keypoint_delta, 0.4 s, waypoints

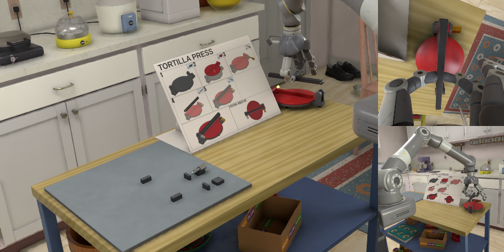R 337 638 1828, 6 100 5, 62 -8 78, 9, tips 0 -19 157, 30 95 176, 0 13 160, -30 95 176. Camera 734, -3 40 92, 100 8 0

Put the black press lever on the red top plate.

R498518509503500510491501496t500507496i500500500m500489493r500500500
